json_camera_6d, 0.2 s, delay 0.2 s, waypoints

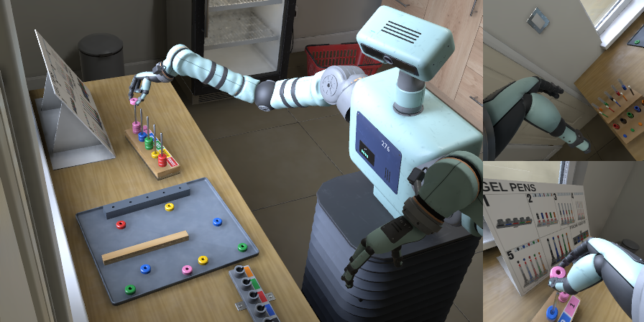R -327 -188 1763, -44 88 18, -71 -47 53, 11, tips 13 22 105, 13 54 105, 6 37 53. L 216 179 945, -6 79 62, 92 -20 34, 81, tips 13 10 103, 18 -89 104, 3 -90 105. Base. Camera 1137, 6 -78 -62
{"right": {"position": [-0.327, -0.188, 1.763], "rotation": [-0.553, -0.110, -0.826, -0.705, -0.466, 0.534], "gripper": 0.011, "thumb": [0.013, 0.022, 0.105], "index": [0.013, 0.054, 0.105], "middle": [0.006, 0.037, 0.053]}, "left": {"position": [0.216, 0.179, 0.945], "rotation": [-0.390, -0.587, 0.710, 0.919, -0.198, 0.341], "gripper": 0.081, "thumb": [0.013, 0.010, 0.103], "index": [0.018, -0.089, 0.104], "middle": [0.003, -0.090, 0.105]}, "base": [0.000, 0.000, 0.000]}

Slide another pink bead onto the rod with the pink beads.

{"right": {"position": [-0.333, -0.206, 1.795], "rotation": [-0.561, -0.110, -0.820, -0.694, -0.477, 0.539], "gripper": 0.000, "thumb": [0.014, 0.032, 0.102], "index": [0.014, 0.045, 0.103], "middle": [0.006, 0.037, 0.052]}, "left": {"position": [0.216, 0.179, 0.945], "rotation": [-0.389, -0.587, 0.710, 0.919, -0.199, 0.340], "gripper": 0.081, "thumb": [0.013, 0.010, 0.103], "index": [0.018, -0.089, 0.104], "middle": [0.003, -0.090, 0.105]}, "base": [0.000, 0.001, 0.000]}
